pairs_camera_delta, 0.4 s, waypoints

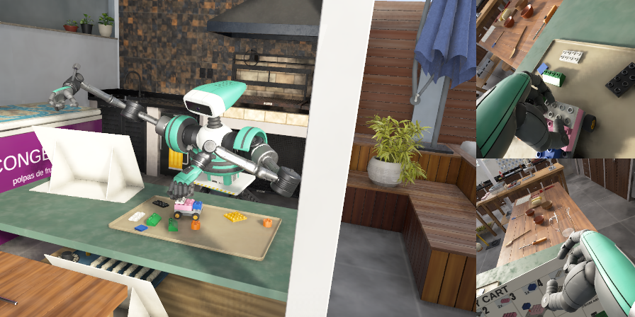R -722 -214 1533, 53 74 -42, -72 14 -68, 22, tips 16 21 106, 17 73 107, 6 44 74, -10 40 66, -22 39 59. L -212 155 1357, -8 96 25, 73 -11 67, 16, tips 17 -25 106, 17 -68 108, 7 -43 75, -10 -41 66, -22 -40 59. Base. Camera 568, 7 -97 -25

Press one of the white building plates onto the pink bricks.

R: position x=+0 y=+0 z=+0 grip=+1 thumb thumb_x=+0 thumb_y=+0 thumb_z=+0 middle middle_x=+0 middle_y=+0 middle_z=+0 ring ring_x=+0 ring_y=+0 ring_z=+0 little little_x=+0 little_y=+0 little_z=-1 | L: position x=+0 y=+0 z=+0 grip=-2 thumb thumb_x=+0 thumb_y=-1 thumb_z=-1 index index_x=+1 index_y=+4 index_z=-2 middle middle_x=+0 middle_y=+0 middle_z=-3 ring ring_x=+0 ring_y=+0 ring_z=-2 little little_x=+0 little_y=+0 little_z=-2 | base forward=+0 left=+0 turn_left=+0.0
